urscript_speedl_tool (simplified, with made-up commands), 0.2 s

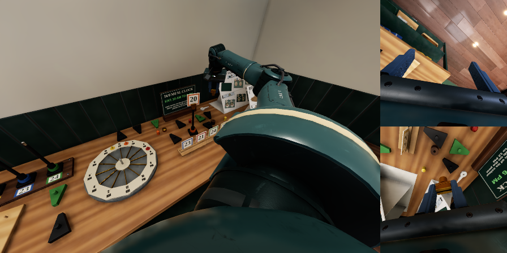R 136 319 709, 7 97 25, -95 -1 31, 30. L -473 285 -277, -1 100 0, -50 0 -86, 110. Base. Head -53 40. Camera 570, 0 64 77, 100 0 0

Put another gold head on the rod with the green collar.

right: speedl(in_tool([0.056, 0.249, -0.086, -0.07, 0.01, -0.29]), a=5)
right: rq_move(217)
left: speedl(in_tool([0.000, 0.000, 0.000, 0.00, 0.00, 0.00]), a=5)
left: rq_move(0)
set_base([0.000, 0.000, 0.00])
set_head([0.00, 0.00])
